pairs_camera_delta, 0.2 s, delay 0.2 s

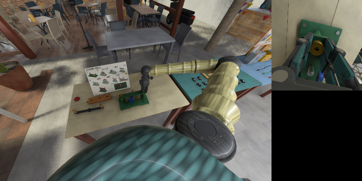R 82 -7 909, 0 63 78, 21 76 -62, 27. Base. Head -33 51. Camera 842, 0 -63 -78

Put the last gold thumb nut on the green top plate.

position x=+0 y=+1 z=+0 rotation rx=+0.0 ry=+0.0 rz=+0.1 grip=+12 | base forward=+0 left=+0 turn_left=+0.0
